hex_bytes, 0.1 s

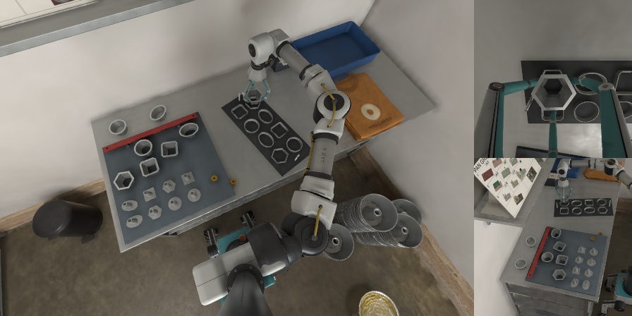R 84 853 660, 0 100 0, 14 0 -99, 60, tips 0 -35 198, 32 19 199, -32 18 199. Base. Camera 914, 0 93 36, 100 0 0

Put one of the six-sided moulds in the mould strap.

8017F8842800800800BE3800800800800800800800800800800800800
